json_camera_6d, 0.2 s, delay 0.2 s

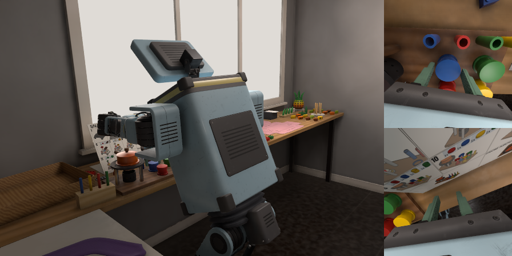R 37 102 1720, 4 97 22, 87 -14 48, 40. L -211 186 1560, 5 97 22, 85 -16 51, 64. Base. Camera 584, -4 -97 -22
{"right": {"position": [0.037, 0.102, 1.720], "rotation": [-0.497, -0.170, 0.851, 0.867, -0.143, 0.478], "gripper": 0.040}, "left": {"position": [-0.211, 0.186, 1.560], "rotation": [-0.527, -0.161, 0.834, 0.848, -0.158, 0.505], "gripper": 0.064}, "base": [0.000, 0.000, 0.000]}

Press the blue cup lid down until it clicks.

{"right": {"position": [0.037, 0.102, 1.720], "rotation": [-0.497, -0.170, 0.851, 0.867, -0.143, 0.478], "gripper": 0.040}, "left": {"position": [-0.211, 0.183, 1.559], "rotation": [-0.527, -0.161, 0.834, 0.848, -0.158, 0.505], "gripper": 0.066}, "base": [0.000, 0.000, 0.000]}
